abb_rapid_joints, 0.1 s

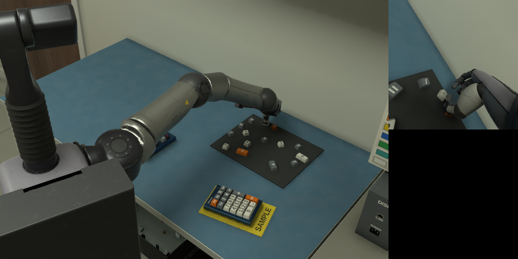R joints 110 59 -47 48 -91 28 105, 307 -765 826, 9 -12 -99, 57 -80 15, 8, tips 14 25 91, 15 54 92, 5 37 62, -8 34 56. Torso joints 722. Base. Camera -682 65 1787, 68 -38 -62, -48 -88 1
MoveAbsJ [110.1,59.5,-47.0,48.3,-90.8,28.1,105.4], vmax, fine, tool0;
g_MoveTo 8.4;
Set_thumb [14.2,24.5,90.8];
Set_index [14.7,54.2,91.8];
Set_middle [5.5,36.9,62.0];
Set_ring [-8.1,33.7,55.7];
Set_torso [722.0];
Set_base [0.0,0.0,0.0];

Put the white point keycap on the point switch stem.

MoveAbsJ [110.0,59.5,-46.4,48.6,-90.4,27.6,104.6], vmax, fine, tool0;
g_MoveTo 8.5;
Set_thumb [14.3,24.6,90.8];
Set_index [14.0,54.6,91.9];
Set_middle [5.4,37.3,61.8];
Set_ring [-8.1,33.7,55.8];
